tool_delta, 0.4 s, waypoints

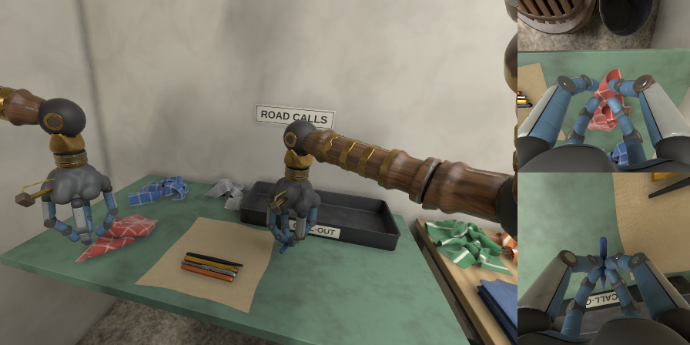R 109 420 594, 0 100 0, -23 0 97, 10, tips 0 -16 176, 14 2 176, 2 14 176, -15 -3 176. L -405 396 544, 0 100 0, -87 0 -50, 31, tips 0 25 179, 25 0 179, 0 -25 179, -25 0 179. Base. Camera 485, 2 36 93, 100 -6 0

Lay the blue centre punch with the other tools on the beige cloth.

R589500492500501555490t500502499i494498496m498494496r507503496 L500500500500500500501t500500500i500500500m500500500r500500500 B500500500
